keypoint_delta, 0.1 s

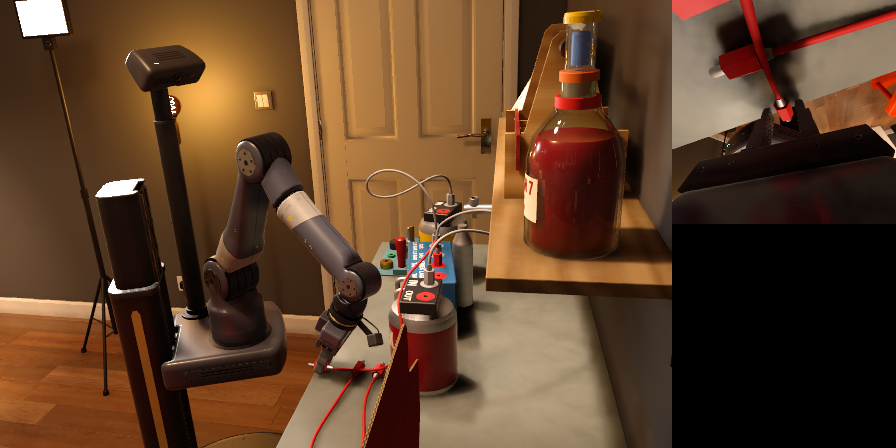R -83 712 1117, -40 90 16, -38 0 -93, 33. Base. Camera 733, -3 34 94, 100 8 0

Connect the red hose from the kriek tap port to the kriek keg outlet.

R497505501
